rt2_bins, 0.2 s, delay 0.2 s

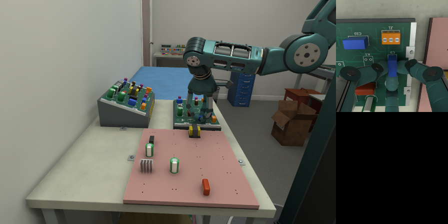R 324 -291 813, -3 1 -100, 83 56 -1, 9, tips 0 -13 153, 12 7 152, -10 6 152. Base. Camera 696 234 1100, -38 -83 -40, -91 41 3

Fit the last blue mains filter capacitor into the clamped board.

0 128 128 128 128 128 128 229 128 127 128 129 129 128 127 129 128 128 128 128
